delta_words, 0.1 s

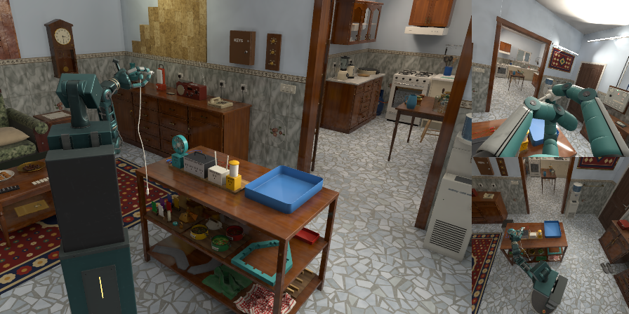R -420 275 1682, 88 -25 40, 46 25 -85, 20, tips 0 30 107, 11 6 149, -11 6 150. Base. Camera 1040, 1 39 92, 100 -3 0

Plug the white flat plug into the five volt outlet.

R near 1 open 3t500500500i477486482m524486482 B506500490
